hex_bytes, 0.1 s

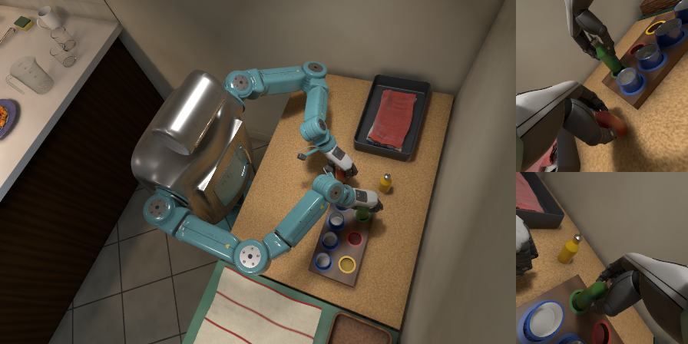R 123 1078 379, 3 100 0, 100 -3 -7, 32, tips 15 22 125, 21 69 126, 4 68 125. L 68 1121 526, 2 100 -1, -83 2 56, 32, tips 15 -20 124, 21 -67 125, 4 -68 125. Base. Camera 1984, -19 88 44, 98 21 0

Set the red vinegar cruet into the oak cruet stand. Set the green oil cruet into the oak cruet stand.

7FF800815800800800D34800800800800800800800800800800800800800800800D1D800800800800800800800800800800800800
